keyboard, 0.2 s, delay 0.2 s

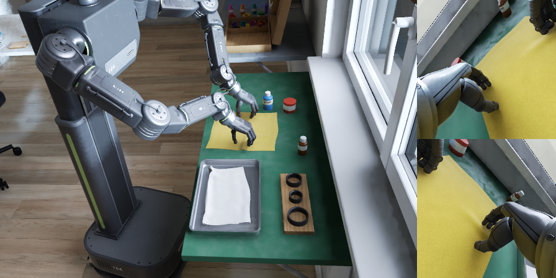R 56 889 1140, 1 100 0, 100 -1 -8, 36, tips 12 9 104, 18 57 105, 3 58 105, -11 57 102, -24 60 92. L 81 888 1308, 1 100 0, -97 1 22, 35, tips 12 -9 105, 18 -56 105, 3 -57 105, -11 -57 102, -24 -59 92. Base. Camera 901, -5 61 79, 100 9 0

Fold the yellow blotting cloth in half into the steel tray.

R> x28 thumb 0 8 -3 index 0 -4 -1 middle 0 -2 0 ring 0 -1 0 L> r1 x27 thumb 1 -7 -2 index 0 5 -1 middle 0 3 0 ring 0 1 0 little 0 1 0
